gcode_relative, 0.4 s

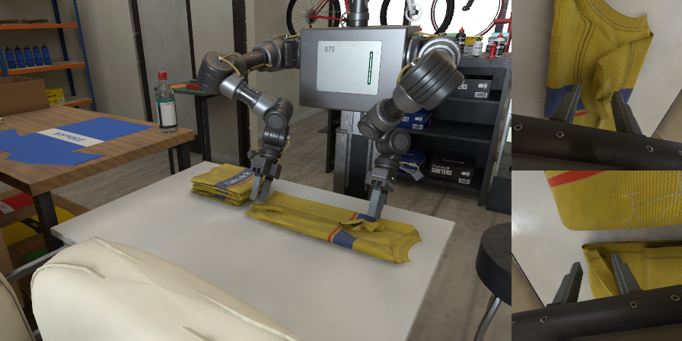R 472 -140 47, 51 -1 -86, -86 2 -51, 45. L 406 206 54, 51 -1 -86, 86 -3 51, 45. Base. Camera 1351 452 560, -77 -52 -37, -55 83 -3

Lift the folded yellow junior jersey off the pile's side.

T1 G91 G1 X-1.3 Y-0.1 Z8.3 A0.1 B2.4 C0.0 S44.6
T2 G91 G1 X-1.5 Y0.3 Z8.2 A0.1 B2.2 C0.0 S45.2
